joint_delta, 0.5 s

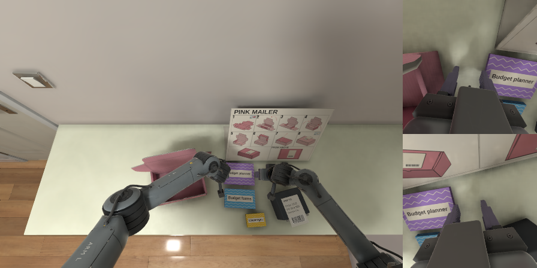R joints -20 31 -7 98 -41 -54 72, 312 -335 27, 18 -1 -98, -24 -97 -3, 50. L joints 40 -7 -89 55 -48 -47 115, 370 -118 25, 17 -6 -98, -26 -96 1, 50. Torso joints 720. Base. Head -12 68. Camera 216 -12 928, 37 -8 -92, -21 -98 0

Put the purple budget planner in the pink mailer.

R510494476484533500482500 L493477492461526511480500 B500500500
